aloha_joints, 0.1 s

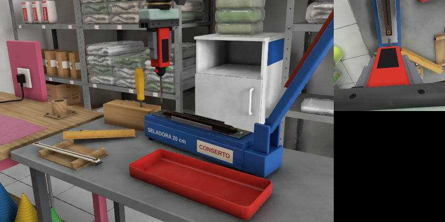R joints 43 50 36 64 -28 74 -75, 630 -271 1053, 0 0 -100, -91 41 0, 42. Torso joints 577. Base. Camera -240 -616 1169, 89 34 -29, 35 -94 -3
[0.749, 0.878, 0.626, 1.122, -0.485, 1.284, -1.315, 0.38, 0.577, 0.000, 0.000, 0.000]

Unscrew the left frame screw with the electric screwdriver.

[0.805, 0.874, 0.622, 1.102, -0.479, 1.304, -1.383, 0.29, 0.578, 0.000, 0.000, 0.000]
